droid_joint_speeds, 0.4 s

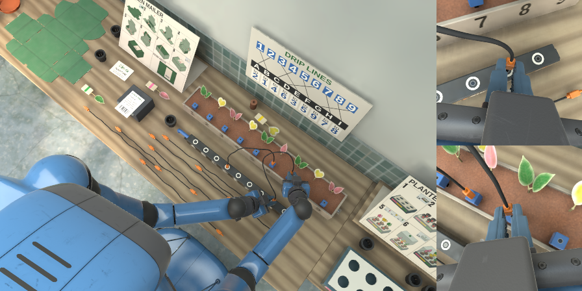R joints 2 11 81 32 -58 -47, 635 -137 138, 57 43 -70, 60 -80 0, 11. L joints -42 8 76 -15 -41 20, 517 -132 88, 63 -34 -70, -49 -87 -2, 11. Torso joints 802. Base. Camera 151 -167 1510, 27 23 -94, 64 -77 0

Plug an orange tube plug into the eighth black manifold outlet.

[0.00, 0.01, -0.05, 0.02, 0.04, -0.03, 1.00, 0.01, 0.02, -0.06, 0.02, 0.04, 0.00, 1.00, 0.000, 0.000, 0.000, 0.000]
